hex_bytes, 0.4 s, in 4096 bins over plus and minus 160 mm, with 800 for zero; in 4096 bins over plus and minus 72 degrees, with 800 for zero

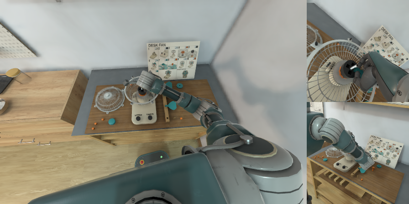R -53 552 418, 1 100 0, -8 0 100, 1, tips 17 34 106, 19 56 108, 6 45 63, -10 43 56, -22 42 51. Base. Head -14 60. Camera 726, 0 87 49, 100 0 0

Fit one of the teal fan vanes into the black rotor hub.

7F880382E800800800FFF800800800800800800800800800800800800800800800800800800800800
